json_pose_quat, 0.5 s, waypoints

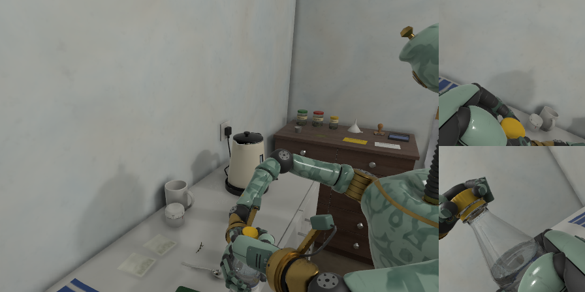R 473 13 135, -31 94 -13, 95 31 4, 26, tips 9 20 101, 13 60 103, 2 56 104. L 476 -12 228, -34 -89 -31, -93 36 0, 9, tips 14 -24 103, 14 -53 103, 5 -39 56. Camera 634 384 552, -23 -91 -34, -97 25 -1
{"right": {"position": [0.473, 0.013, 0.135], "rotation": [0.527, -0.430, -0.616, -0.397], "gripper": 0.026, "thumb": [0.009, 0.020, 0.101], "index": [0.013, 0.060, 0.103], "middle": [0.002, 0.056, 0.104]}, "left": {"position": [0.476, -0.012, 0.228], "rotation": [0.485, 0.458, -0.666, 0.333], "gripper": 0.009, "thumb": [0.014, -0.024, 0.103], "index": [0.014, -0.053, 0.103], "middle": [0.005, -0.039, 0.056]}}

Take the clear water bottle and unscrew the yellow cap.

{"right": {"position": [0.474, 0.012, 0.135], "rotation": [0.523, -0.431, -0.617, -0.400], "gripper": 0.011, "thumb": [0.016, 0.059, 0.083], "index": [0.017, 0.033, 0.094], "middle": [0.004, 0.046, 0.099]}, "left": {"position": [0.477, -0.016, 0.229], "rotation": [0.457, 0.507, -0.630, 0.370], "gripper": 0.000, "thumb": [0.021, -0.069, 0.072], "index": [0.023, -0.013, 0.072], "middle": [0.005, -0.038, 0.055]}}
